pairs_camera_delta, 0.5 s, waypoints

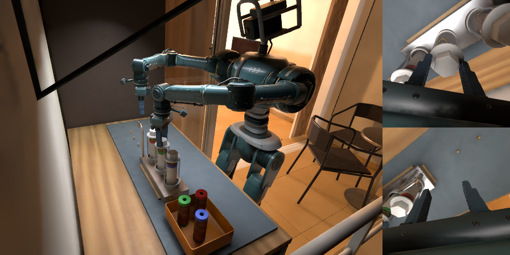R -241 -88 1095, -6 90 44, -18 -44 88, 56. L -121 54 929, -6 89 45, -28 42 -87, 49. Base. Camera 671, 7 -89 -44

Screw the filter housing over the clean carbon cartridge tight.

R: position x=+0 y=+0 z=+0 | L: position x=+0 y=+0 z=+0 rotation rx=+3.7 ry=-55.1 rz=-27.3 | base forward=+0 left=+0 turn_left=+0.0
